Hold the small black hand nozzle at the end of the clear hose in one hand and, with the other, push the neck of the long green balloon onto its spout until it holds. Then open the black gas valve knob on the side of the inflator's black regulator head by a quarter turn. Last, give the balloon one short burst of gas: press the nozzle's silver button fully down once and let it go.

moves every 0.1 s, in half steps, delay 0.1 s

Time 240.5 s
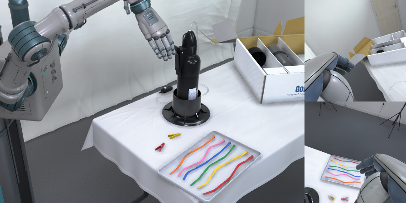C532 R510647572515587547558531424093t515490622i521603619m504605623r487605619l472601598e419626522 L486659696537593496427526437093t515510622i521397619m504395623r487394619l472398598e411685727

hold
R500504500 L500504500
R500516500e500516500 L500516500e500516500
R500532500e499532502 L500532500e500532500
R502544501e500544500 L502544501e500544500
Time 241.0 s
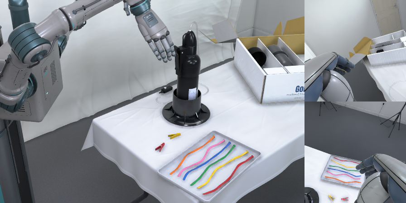C532 R509649572515587547558531424093t515490622i521603619m504605623r487605619l472601598e419627522 L486661696537593496427526437093t515510622i521397619m504395623r487394619l472398598e411686727

R502552501e501546496 L502552501e498550499
R500552500e501544496 L500552500e496550501
R498544499e501542498 L498544499e498542499
R498540499e500540500 L500540500e500540500
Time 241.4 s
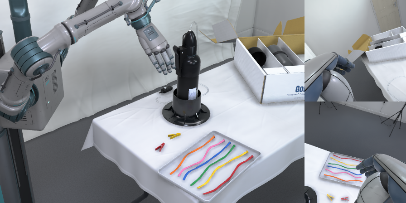C532 R510661572515587547558531424093t515490622i521603619m504605623r487605619l472601598e419639521 L486673696537593496427526437093t515510622i521397619m504395623r487394619l472398598e410699727

R500540500e500542500 L500540500e502540501
R500538500e499540502 L500538500e502540501
R500540500e499542502 L500540500e500540500
R500540500e499542502 L500540500e500540500
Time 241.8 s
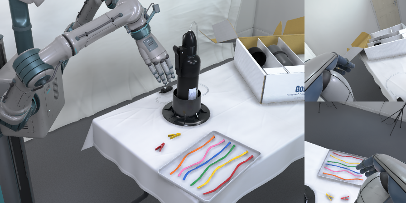C532 R510670572515587547558531424093t515490622i521603619m504605623r487605619l472601598e419648522 L486682696537593496427526437093t515510622i521397619m504395623r487394619l472398598e410708727

R500534500e501540504 L500534500e504536499
R500520500e501528504 L500520500e504524499
hold
R500500500
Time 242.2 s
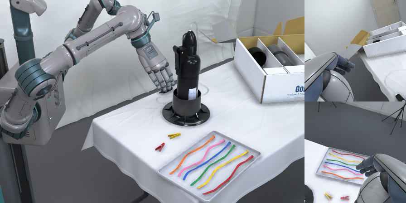C532 R510675572515587547557531424093t515490622i521603619m504605623r487605619l472601598e419653522 L486687696537593496427526437093t515510622i521397619m504395623r487394619l472398598e411713727

hold
hold
hold
Ri499500500m500496501r500499500
Ri497500500m500479500r500485503l500495503
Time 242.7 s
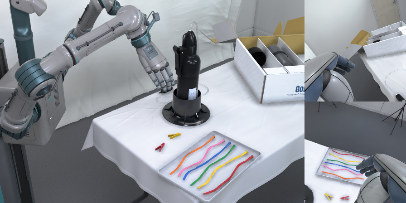C532 R510675572515587547558531424093t515490622i521603619m504605623r487605619l472601598e419654522 L486687696537593496427526437093t515510622i521397619m504395623r487394619l472398598e411713727

Ri496500500m501449487r500456498l502473507
Ri495500500m502441471r503434474l506447497
Rm502456469r504443459l509440476
Rr504469465l507458469
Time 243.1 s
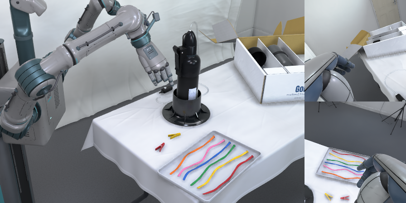C532 R510675572515587547557531424072t515490622i517603619m505550607r488550610l475563604e419654522 L486687696537593496427526437093t515510622i521397619m504395623r487394619l472398598e411713727

Rm501493491r502491478
Rm500496493r500498493l502495487
R500502500t500505500i500496501r500499495l502498493 Lt500495500i500504501m500505500r500505500l500503502
R506512493498498499500t500512500i500489503l502499496 L504508499502508501500t500488500i500511503m500512500r500512500l500508504
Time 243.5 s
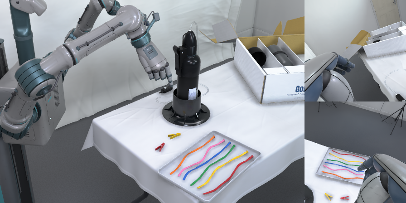C532 R510675572515587547558531424065t515490622i515603619m506537590r491532580l480533574e419654522 L486687696537593496427526437093t515510622i521397619m504395623r487394619l472399598e411713727

R514524487499498498500t500512500i500490503 L509516496503516503500i500510503m500512500r500512500l500509504
R522538481497496497500t500510499i500492502 L516524494505524505500t500489500m500512500r500511500l500508504
R525546476497494497500t500510493i499491497 L519532493505530505500t500488500i500510502m500512500r500511500l500506503
R528552473495494495500t500511486i501486484 L521536493505534505500t500489500i500511501m500512500r500511500l500505502e484524500
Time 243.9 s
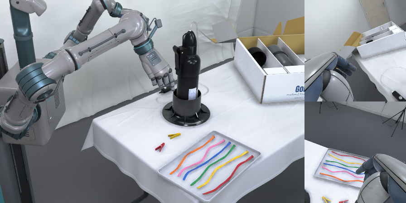C532 R514683568515588545560528426043t515505621i515590622m506536587r491532579l482533571e421657519 L489692695533594493417525451070t515495622i521408622m504411623r488410620l472409604e409717727

R528550473495494495500t500509487 L521536493507534506500t500491500i500512501m500512500r500511500l501509503
R528552473495494495500t501511489i502491487 L521536493507536506500t500494500i500510500m500505500r500504500l501510503
R531552471495494495500t501512494i501491495 L521536493507536506500t500495500i500502500m500504500r500505500
R528552474495496495500t502512496i501490499 L521536493507534506500t500495500i500502500l500504501
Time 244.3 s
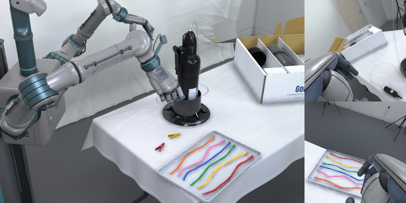C532 R520693562516589543565523427022t516519606i517576606m506536587r491532579l482533571e423661514 L493700693526596490406523476049t515485622i521421623m504421623r488419620l473419607e407721727

R528552473495496495500t501511498i501488499 L521536493505534505500t500503500i500499500m500502500
R528552473495494495500t501508499i501494499 L519536493505534505500t501493498i500507499m500505499
R528552473495494495500t500501499i500495499 L521536493507534506500t500501500i500498500m500501500
R528552473497494495500t500498500i500498500 L521536493507534506500t501489498i500504500m500503499
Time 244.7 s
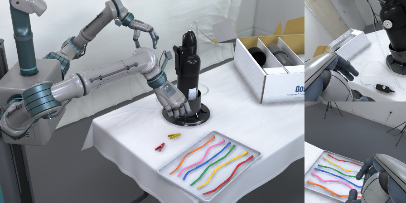C532 R527705556518590540568518429007t517530604i518566605m506536587r491532579l482533571e425666510 L498708692518598489402518502041t516481621i521424623m504425623r488422620l473420607e407723726

R528552473495494495500t500499500i500498500 L521536493507534506500t499501500i500499500m500498500
R529554471495494495500t500502500 L521536491507536506500t499501500
R530552473495494495500t500501499i500498499m500500499r500499499 L521536491507536506500
R530550473495496495500t500503499i501495498m500499497r500499497l501499498 L521536493507534506500
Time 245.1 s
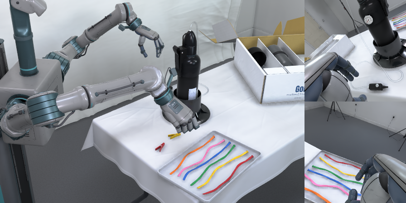C532 R533716550519590538572513432006t517529604i518565605m506536587r491532579l482533571e428672507 L502716690510599490405513529042t515481622i521423623m504424623r488422620l473420607e409722726

R528552473495496495500t500501500i500499500m500500499r500500499l501500500 L521536493507534506500
R528552473497494495500t500503499i500498499m500500499r500500498l501500499 L521536491505534505500
R528552473495494495500t500501501i499503501m500501502r500500501l500500501 L521536491507534506500
R529550477495494495500l500500501 L521536491507532506500
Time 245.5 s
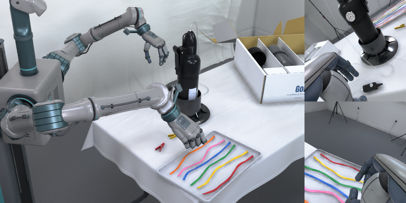C532 R540727544521591536575508435003t517532603i518563604m506536585r491531577l482532570e431677506 L506723688503600493415506553043t515482622i521423623m504423623r488422620l473420607e412717726

R528552481495494495500i500502501 L521536491507532506500
R528550487 L523540492505530505500
R526544497 L529542493505526505500
R523542506 L538548496503516503500
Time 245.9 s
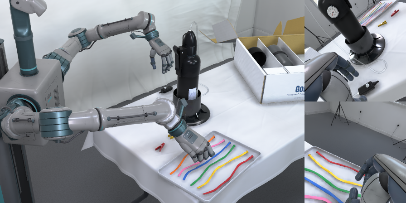C532 R545737541522591535577505437004t517531604i518565605m506537587r491531578l482532570e434681506 L510731687498600497428501569043t515482622i521423623m504423623r488422620l473420607e416711726

R522538510 L544552498
R518532509 L540546499
R515524506 L531536500
R508514502 L516520500
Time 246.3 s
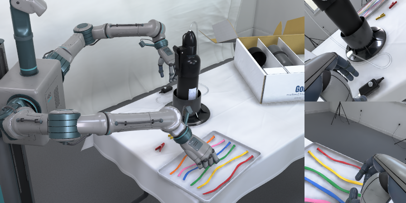C532 R550745543522591535577505437004t517531604i518564605m506537587r491531578l482532570e440686509 L520742687497600498431499572043t515482622i521423623m504423623r488422620l473420607e424704723

R502504501
hold
hold
R506518510
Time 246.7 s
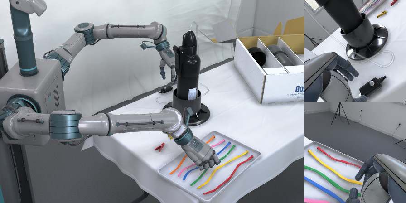C532 R550746543522591535577505437004t517531604i518564605m506537587r491531578l482532570e440686510 L520742687497600498431500572043t515482622i521423623m504423623r488422620l473420607e424704723

R510538517500498500500
R510546517
R507540512500498500500
R502524507
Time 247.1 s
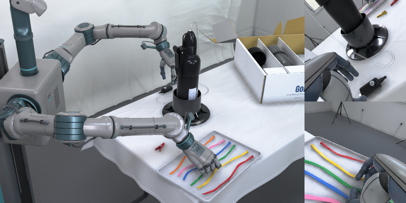C532 R552753547522591535578505438004t517531604i518564605m506537587r491531578l482532570e443689512 L520742687497600498431500572043t515482622i521423623m504423623r488422620l473420607e424704723

hold
hold
hold
hold
R500504500
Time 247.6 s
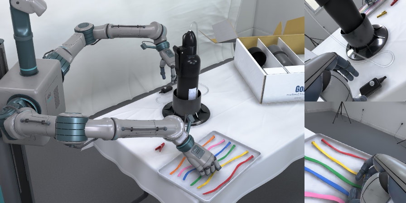C532 R552755547522591535578505438004t517531604i518564605m506537587r491531578l482532570e444690512 L520742687497600498431500572043t515482622i521423623m504423623r488422620l473420607e424704723

R500508500
R500510500
R500500500t500499500
hold
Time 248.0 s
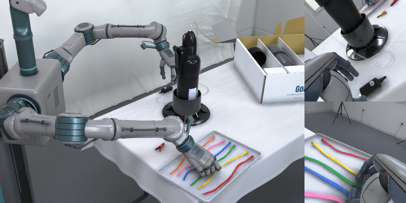C532 R552755547522591535578505438004t518532604i518564605m506537587r491531578l482532570e444690512 L520742687497600498431500572043t515482622i521423623m504423623r488422620l473420607e424704723

hold
hold
hold
hold
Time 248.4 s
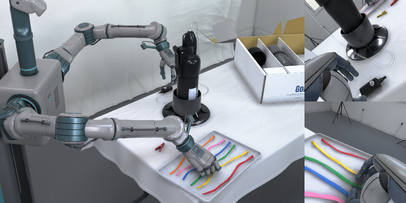C532 R552755547522591535578505438005t518531604i518564605m506537587r491531578l482532570e444690512 L520742687497600498431500572043t515482622i521423623m504423623r488422620l473420607e424704723

hold
R500502500
R500506500i499500500
R500510500
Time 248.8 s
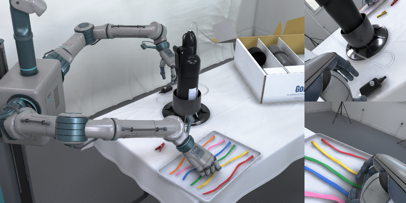C532 R552755547522591535578505438005t518531604i518564605m506537587r491531578l482532570e444690512 L520742687497600498431500572043t515482622i521423623m504423623r488422620l473420607e424704723

R500500500
hold
hold
hold
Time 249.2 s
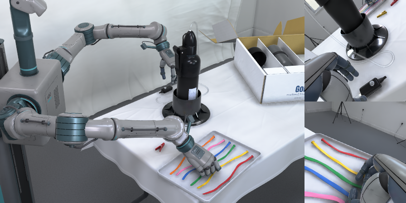C532 R552755547522591535578505438004t518531604i518564605m506537587r491531578l482532570e444690512 L520742687497600498431500572043t515482622i521423623m504423623r488422620l473420607e424704723

hold
hold
Rt500501500i500499500
Rt500505500i501495499
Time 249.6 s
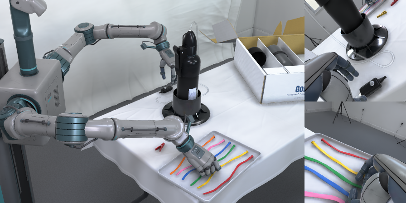C532 R552755547522591535578505438004t518531604i518564605m506537587r491531578l482532570e444690512 L520742687497600498431500572043t515482622i521423623m504423623r488422620l473420607e424704723

hold
Ri501495499
Rt500502500i501495499
Ri500495499
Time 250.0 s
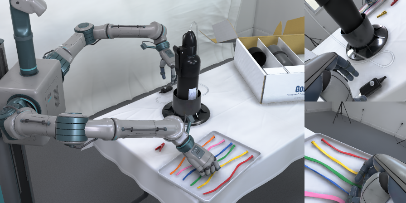C532 R552755547522591535578505438000t518536604i519559604m506537587r491531578l482532570e444690512 L520742687497600498431500572043t515482622i521423623m504423623r488422620l473420607e424704723

Rt500497500i500496499
Rt500499500i500499500
Rt500503498i500497498m500499498r500500498l501500499
R500502500t500504500i500498499m500499500r500500499l501500500
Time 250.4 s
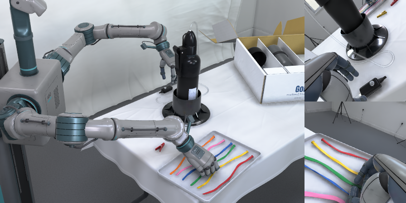C532 R552755547522591535578505438000t518535604i519555603m506536587r491531578l482532570e444690512 L520742687497600498431500572043t515482622i521423623m504423623r488422620l473420607e424704723

R500504500t500505500m500500501
Rt500504501i500500501m500501501
hold
Rt500503500
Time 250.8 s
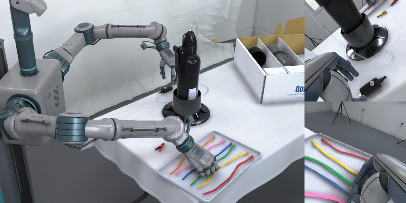C532 R552756547522591535578505438000t517540604i520553602m506536587r492531578l482532570e444690512 L520742687497600498431500572043t515482622i521423623m504423623r488422620l473420607e424704723

Rt500503500
hold
hold
Rt500499498i500498498
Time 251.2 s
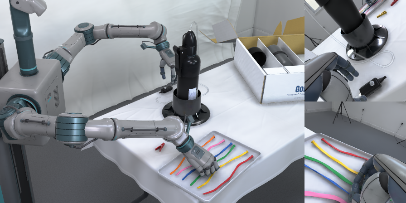C532 R552756547522591535578505438000t518542604i520554604m506537587r492531578l482532570e444690512 L520742687497600498431500572043t515482622i521423623m504423623r488422620l473420607e424704723

R500500500t501501497i501495497m500499497r500499497l501500498
R500490500t501504496i502493496m500498496r500499496l501499496
R501476498t500504497i501495497m500498496r500499496l502499496
R497464495t500503498i500497498m500498496r500499496l502499496
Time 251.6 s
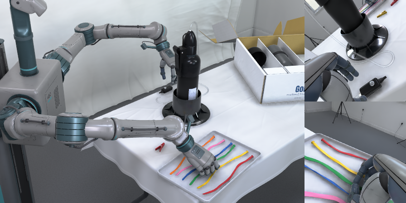C532 R552754547522591535578505438000t518540604i522552602m506535584r492530575l482531567e444690512 L520742687497600498431500572043t515482622i521423623m504423623r488422620l473420607e424704723

R494456492t500503499i499499499m500498496r500499496l501499496
R492450490i500498499m500499496r500499496l501500497
R492452490m500499496r500499496
R493470494r500500497l500501499
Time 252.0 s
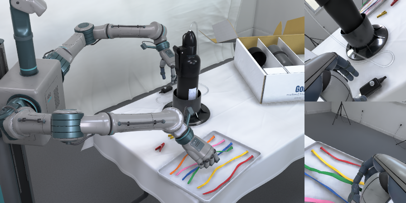C532 R550743545522591535578505438000t518540604i520552602m506533579r492529571l483530563e440685510 L520742687497600498431500572043t515482622i521423623m504423623r488422620l473420607e424704723

R498490499m500500498r500500497
hold
hold
hold
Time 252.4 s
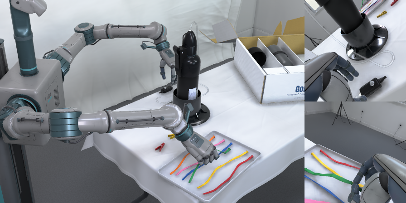C532 R550742545522591535578505438000t518540604i520552602m506533577r492529569l483531561e440685510 L520742687497600498431500572043t515482622i521423623m504423623r488422620l473420607e424704723

hold
hold
R495482503
R488458505
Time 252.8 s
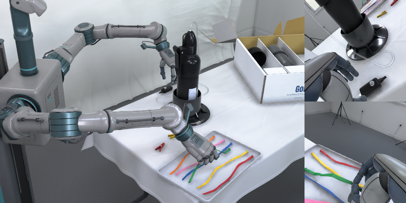C532 R550742545522591535578505438000t518540604i520552602m506533577r492529569l483531561e440685510 L520742687497600498431500572043t515482622i521423623m504423623r488422620l473420607e424704723

R483434510
R477424515500498500500
R472422527500496500500
R466430540500494500500
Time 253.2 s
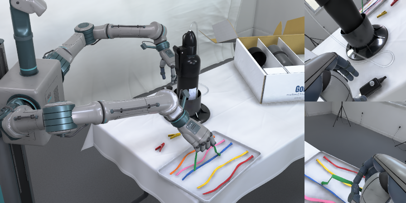C532 R546728548522591535579505438000t518540604i520552602m506533577r492529569l483531561e436679510 L520742687497600498431500572043t515482622i521423623m504423623r488422620l473420607e424704723

R460450562501486498500
R455466581502480499500
R453476589502478499500
R452478592502478499500m500500499r500500498
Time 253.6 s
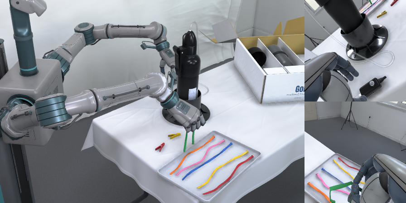C532 R537718562519591538585504447000t518540604i520552602m506533577r492529569l483531561e432673510 L520742687497600498431500572043t515482622i521423623m504423623r488422620l473420607e424704723

R452480591503478497500
R452480592503478497500
R452478592502478499500
R452480591502478499500m500500501
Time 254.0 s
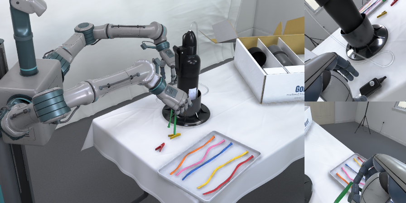C532 R525713585514590542593503464000t518540604i520552602m506533576r492529569l483531561e431669513 L520742687497600498431500572043t515482622i521423623m504423623r488422620l473420607e424704723

R452480591502478499500
R455480587503478497500
R455480589501478496500
R453480589501480498500t500503498i500497498m500500499
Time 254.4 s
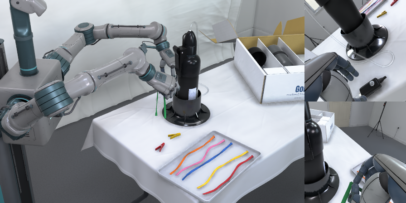C532 R515709602509589545597501477000t518540604i520552602m506533577r492529569l483531561e432667516 L520742687497600498431500572043t515482622i521423623m504423623r488422620l473420607e424704723

R451490586502482499500i500498498
R450502582502484499500
R454516568502490499500i501497498
R457530557i500498499
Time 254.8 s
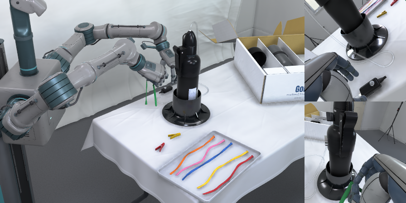C532 R505708620505588546599500490000t517540604i520553602m506533576r492529569l483531561e434664523 L520742687497600498431500572043t515482622i521423623m504423623r488422620l473420607e424704723

R460542539
R461548520m500500501
R471548486
R484544454
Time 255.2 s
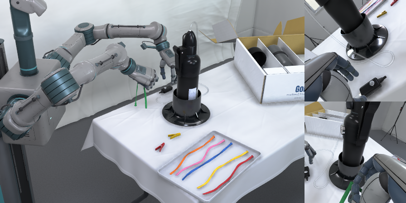C532 R496718626505588547600500490000t517540604i520553602m506533576r492529569l483531561e434664526 L520742687497600498431500572043t515482622i521423623m504423623r488422620l473420607e424704723

R493542436
R493542434
R493544436
R494544440i501497498m500500499
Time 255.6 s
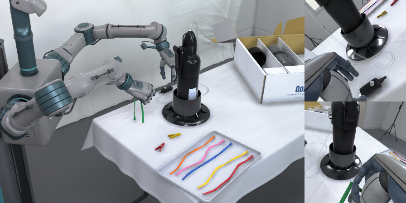C532 R494726614505588547600500490000t517540604i520553602m506533577r492529569l483531561e432667517 L520742687497600498431500572043t515482622i521423623m504423623r488422620l473420607e424704723

R495544445t501504498i501496498m500500498r500500497l501500500
R493546448t501505497i501496497m500500497r500500496l501500498
R494548453t500504498i500497498m500499497
R495550457t500505497i500496498m500499497r500500496l501500498
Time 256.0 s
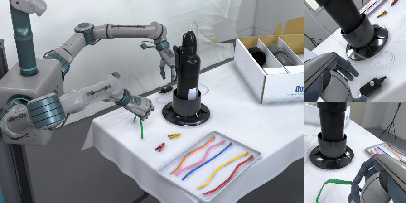C532 R493736602505588547600500490000t518540604i520552602m506533574r492529567l483531560e428672507 L520742687497600498431500572043t515482622i521423623m504423623r488422620l473420607e424704723

R495550457t500504497i500497498
R495550457t501504498
R495550459t501503498i501498498m500500501r499500500l500500502
R497548460t501504497i501497498
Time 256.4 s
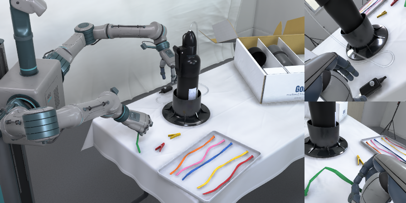C532 R492748591505588547600500490000t517540604i520552602m507532572r492529565l483531558e424680499 L520742687497600498431500572043t515482622i521423623m504423623r488422620l473420607e424704723

R497542466t501505497r499500499
R497530474t500504498l501500501
R497516487t500503498i500498499
Rm500501501r500501500l501500502
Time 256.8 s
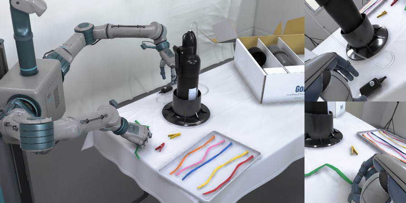C532 R491755586505588547600500490000t518540604i521552602m507532573r492529566l483531559e422684495 L520742687497600498431500572043t515482622i521423623m504423623r488422620l473420607e424704723

Rm500501502
Rr500500501l501500503
Rm500500502
hold
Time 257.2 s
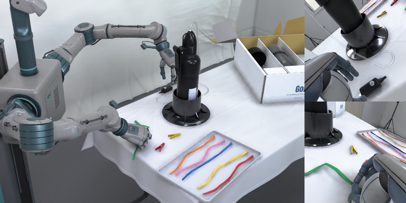C532 R491755586505588547600500490000t517540604i520552602m507533575r492530568l483531560e422684495 L520742687497600498431500572043t515482622i521423623m504423623r488422620l473420607e424704723

hold
hold
hold
hold
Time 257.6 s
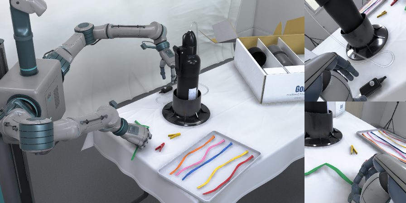C532 R491755586505588547600500490000t517540604i520552602m507533576r492529568l483531561e422684495 L520742687497600498431500572043t515482622i521423623m504423623r488422620l473420607e424704723

Rt500502499i500499499r500500499l500500501
Rt500501500i500499500r500500499l500500501
Rt500498500i500503501r500500501
Rt499487500i498515503m500501505r500500503l500500502
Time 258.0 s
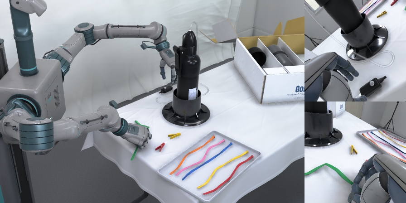C532 R491755586505588547600500490000t517540604i520553602m507533576r492529569l482530561e422684495 L520742687497600498431500572043t515482622i521423623m504423623r488422620l473420607e424704723

Rt500489501m500502508r500500505
Rt500491500i498511502m500503508r499500505l500500505
Rm500502506r499502506l500502507
Rl500502507
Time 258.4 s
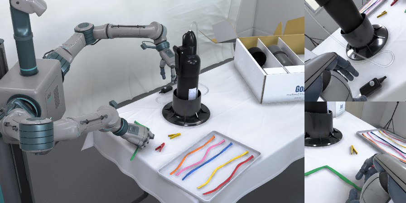C532 R491755586505588547600500490007t517529604i518567605m507535584r492529574l482530565e422684495 L520742687497600498431500572043t515482622i521423623m504423623r488422620l473420607e424704723

Rt500499500m500501502r500501502l500502504
Rr500500501l500501502
R500496500l500500502
R500488500
R502474501l500500501
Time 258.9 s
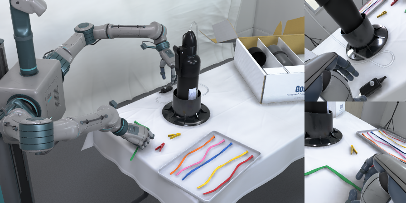C532 R491755586505588547600500490009t517528604i518567605m507536586r491531578l482532570e422684495 L520742687497600498431500572043t515482622i521423623m504423623r488422620l473420607e424704723

R501458502e486488498
R499460502e486476505
R500478500e488454520
Re490438535
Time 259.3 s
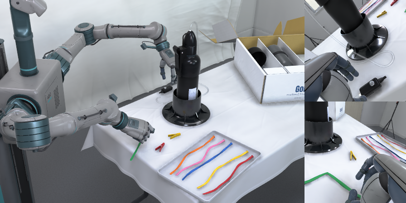C532 R491748586505588547600500490009t517528604i518567605m507536586r491531578l482532570e420680495 L520742687497600498431500572043t515482622i521423623m504423623r488422620l473420607e424704723

Re490434543
Re489434549
Re487436555
Re488440559
